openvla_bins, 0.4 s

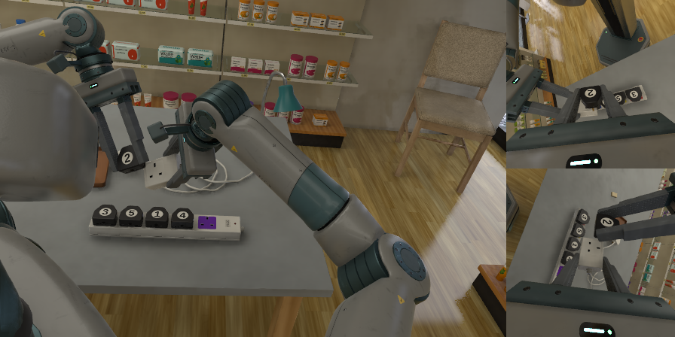R -166 0 812, -46 35 82, -17 -94 30, 54. L -241 -14 771, 31 94 12, -92 26 28, 49. Camera 691, 13 -80 -59

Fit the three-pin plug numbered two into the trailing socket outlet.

128 128 128 128 128 128 88 128 128 128 128 128 128 78
